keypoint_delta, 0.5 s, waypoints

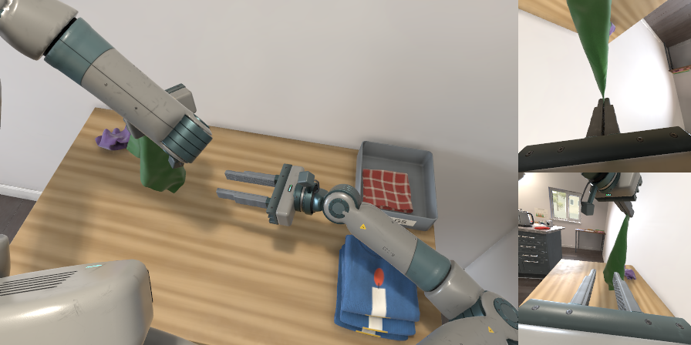R -55 728 485, -93 21 31, 31 0 95, 41. L -252 567 627, -55 28 79, -82 0 -57, 2. Base. Camera 961, 2 81 58, 100 -2 0

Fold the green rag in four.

R499500500501501501501500501 L502483508488529476492527485 B500500500
